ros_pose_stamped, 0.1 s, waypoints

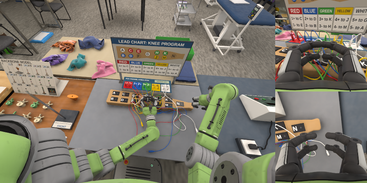R 490 -361 895, 25 -5 -97, -18 -98 0, 20, tips 19 -17 131, 18 18 131, -18 18 131, -18 -18 130. L 534 -17 873, 99 17 0, 17 -99 0, 0, tips 19 6 129, 18 -5 130, -18 -10 129, -18 10 129. Base. Camera 104 7 1543, 57 6 -82, 11 -99 0
right_pose: {position: {x: 0.4899, y: -0.3613, z: 0.8949}, orientation: {x: 0.987, y: -0.090, z: 0.129, w: 0.013}}
right_gripper: {position: 0.0196}
right_thumb: {thumb_x: 0.0187, thumb_y: -0.0174, thumb_z: 0.1308}
right_index: {index_x: 0.0184, index_y: 0.0182, index_z: 0.1309}
right_middle: {middle_x: -0.0184, middle_y: 0.0178, middle_z: 0.1306}
right_ring: {ring_x: -0.0184, ring_y: -0.0178, ring_z: 0.1303}
left_pose: {position: {x: 0.5335, y: -0.0169, z: 0.8731}, orientation: {x: -0.704, y: -0.061, z: -0.705, w: 0.060}}
left_gripper: {position: 0.0000}
left_thumb: {thumb_x: 0.0188, thumb_y: 0.0057, thumb_z: 0.1295}
left_index: {index_x: 0.0184, index_y: -0.0045, index_z: 0.1296}
left_middle: {middle_x: -0.0184, middle_y: -0.0098, middle_z: 0.1291}
left_ring: {ring_x: -0.0184, ring_y: 0.0100, ring_z: 0.1290}
base: {forward: 0.0000, left: 0.0000, turn_left: 0.000}

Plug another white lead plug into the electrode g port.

right_pose: {position: {x: 0.4897, y: -0.3607, z: 0.8952}, orientation: {x: 0.988, y: -0.086, z: 0.128, w: 0.014}}
right_gripper: {position: 0.0199}
right_thumb: {thumb_x: 0.0187, thumb_y: -0.0173, thumb_z: 0.1308}
right_index: {index_x: 0.0184, index_y: 0.0182, index_z: 0.1307}
right_middle: {middle_x: -0.0184, middle_y: 0.0188, middle_z: 0.1302}
right_ring: {ring_x: -0.0184, ring_y: -0.0176, ring_z: 0.1302}
left_pose: {position: {x: 0.5563, y: -0.0221, z: 0.8703}, orientation: {x: -0.708, y: -0.060, z: -0.701, w: 0.060}}
left_gripper: {position: 0.0010}
left_thumb: {thumb_x: 0.0180, thumb_y: -0.0108, thumb_z: 0.1165}
left_index: {index_x: 0.0184, index_y: 0.0208, index_z: 0.1081}
left_middle: {middle_x: -0.0184, middle_y: 0.0150, middle_z: 0.1104}
left_ring: {ring_x: -0.0184, ring_y: -0.0159, ring_z: 0.1098}
base: {forward: 0.0000, left: -0.0001, turn_left: 0.000}
